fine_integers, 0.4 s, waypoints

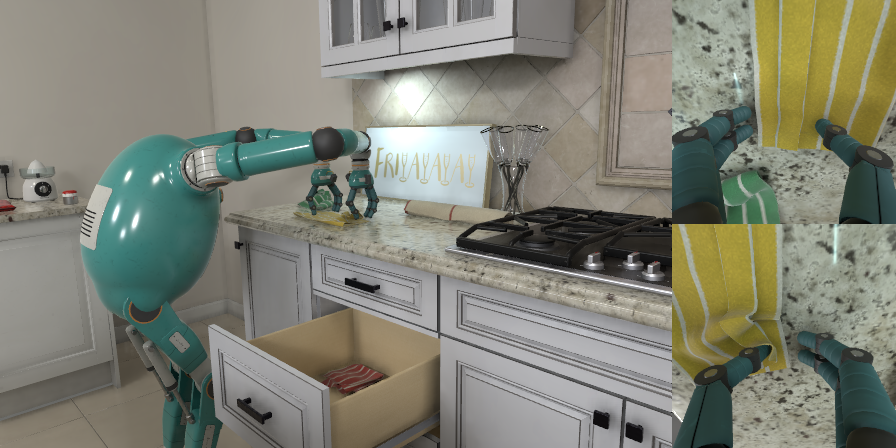R 554 -294 935, 1 -1 -100, 100 -4 1, 29, tips 0 -23 146, 12 23 147, -12 23 147. L 537 -106 932, 3 -2 -100, -99 11 -3, 70, tips 0 44 146, 12 -44 146, -12 -43 146. Base. Camera -569 -1666 1242, 58 79 -19, 80 -60 -3
55440,-29387,93502,22589,21683,-31,2923,0,-2342,14558,1152,2271,14661,-1151,2311,14671,53703,-10600,93166,-20846,23368,-468,7041,0,4415,14584,1152,-4361,14638,-1151,-4312,14640,0,0,0

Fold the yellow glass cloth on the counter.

54930,-29434,93565,22590,21690,-33,1476,0,-1547,14556,1151,1490,14662,-1152,1531,14672,53723,-10615,92961,-20812,23340,-529,7037,0,4457,14543,1151,-4344,14642,-1152,-4274,14638,-11,-14,0
